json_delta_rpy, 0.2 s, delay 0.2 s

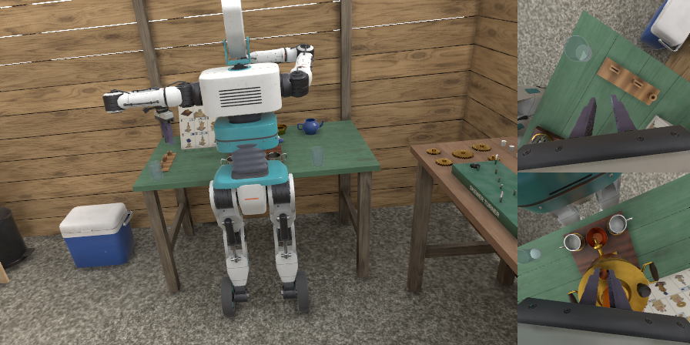R 315 -8 1020, 0 0 -100, 50 87 0, 19. L 310 429 896, 1 -1 -100, 77 63 0, 35. Base. Camera -1606 -114 1619, 89 4 -45, 0 -100 -10

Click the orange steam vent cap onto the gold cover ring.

{"right": {"position": {"x": -0.1, "y": 0.0, "z": -4.5}, "grip": 0.00}}
